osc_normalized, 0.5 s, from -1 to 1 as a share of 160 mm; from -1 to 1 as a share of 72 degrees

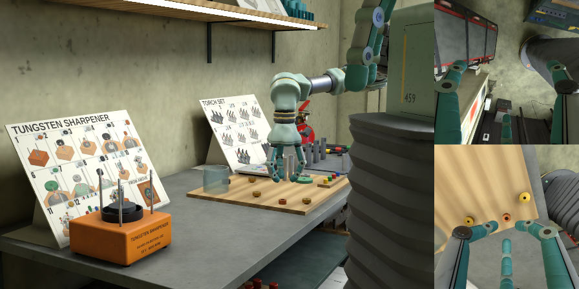R 194 -506 91, 0 0 -100, 5 100 0, 35, tips 0 -25 146, 22 13 147, -22 13 147. L 346 357 387, 0 0 -100, 0 -100 0, 142, tips 0 82 147, 71 -41 147, -71 -41 147. Base. Camera 604 796 397, -17 -97 -16, -99 17 0

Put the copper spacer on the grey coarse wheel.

[0.004, 0.007, -0.344, 0.000, 0.000, 0.000, 0.51, 0.000, 0.000, 0.000, 0.000, 0.000, 0.000, 0.000, 0.000, 0.000, 0.000, 0.000, 0.000, 0.000, 0.000, 0.000, -1.00, 0.000, 0.000, 0.000, 0.000, 0.000, 0.000, 0.000, 0.000, 0.000, 0.000, 0.000, 0.000]
